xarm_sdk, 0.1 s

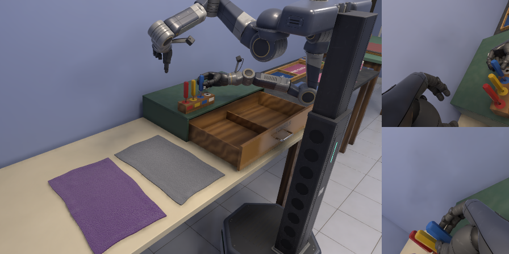R 443 141 1028, 1 99 -14, 100 -1 1, 18, tips 15 30 124, 23 63 125, 6 63 125, -10 42 56, -22 41 51. L 441 368 1157, 23 -21 -95, -70 64 -31, 46, tips 15 -17 124, 24 -78 125, 6 -77 125, -10 -40 66, -21 -39 60. Base. Camera -460 1159 1538, 60 -63 -49, -71 -70 4
right.set_servo_cartesian([443.3, 140.5, 1027.6, 177.9, -81.9, 91.5])
right.set_gripper_position(160)
right.move_thumb(15.1, 29.9, 124.2)
right.move_index(23.2, 63.3, 124.9)
right.move_middle(6.2, 62.8, 125.2)
right.move_ring(-10.3, 42.3, 56.3)
right.move_little(-21.7, 41.1, 51.4)
left.set_servo_cartesian([441.1, 368.1, 1157.5, -161.9, 0.1, -132.7])
left.set_gripper_position(403)
left.move_thumb(15.2, -16.7, 123.9)
left.move_index(23.9, -77.5, 125.4)
left.move_middle(5.8, -77.1, 125.3)
left.move_ring(-9.5, -40.3, 66.3)
left.move_little(-20.8, -39.2, 59.7)
base.move(0.0, 0.0, 0.0)

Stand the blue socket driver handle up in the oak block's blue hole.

right.set_servo_cartesian([443.2, 140.2, 1022.0, 177.9, -81.8, 91.5])
right.set_gripper_position(28)
right.move_thumb(15.9, 43.1, 120.5)
right.move_index(22.5, 57.7, 123.3)
right.move_middle(5.9, 56.4, 122.9)
right.move_ring(-10.6, 42.5, 56.1)
right.move_little(-21.3, 41.1, 51.3)
left.set_servo_cartesian([441.2, 368.2, 1157.5, -161.8, 0.0, -132.7])
left.set_gripper_position(409)
left.move_thumb(15.3, -16.7, 123.9)
left.move_index(23.9, -77.1, 125.6)
left.move_middle(5.9, -76.6, 124.9)
left.move_ring(-9.5, -40.2, 66.2)
left.move_little(-20.4, -39.1, 59.8)
base.move(0.1, -0.1, 0.0)
